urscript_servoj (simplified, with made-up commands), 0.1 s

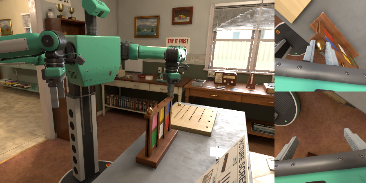R joints 101 81 -91 123 -83 98 -12, 436 -412 320, 0 0 -100, 82 -58 0, 110. L joints 87 40 -86 108 88 -92 120, 553 157 255, 0 0 -100, 80 -61 0, 24. Torso joints 723. Base. Camera 1106 -704 527, -66 71 -25, 73 68 1
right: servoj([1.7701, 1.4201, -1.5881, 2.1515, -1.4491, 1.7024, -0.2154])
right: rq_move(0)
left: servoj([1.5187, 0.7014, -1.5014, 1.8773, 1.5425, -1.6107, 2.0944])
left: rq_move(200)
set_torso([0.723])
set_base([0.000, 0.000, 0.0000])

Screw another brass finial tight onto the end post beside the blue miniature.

right: servoj([1.7656, 1.4207, -1.5915, 2.1528, -1.4537, 1.6964, -0.2156])
left: servoj([1.5088, 0.7010, -1.4999, 1.8766, 1.5364, -1.6107, 1.5917])
left: rq_move(255)
set_torso([0.726])
set_base([0.000, 0.000, 0.0002])
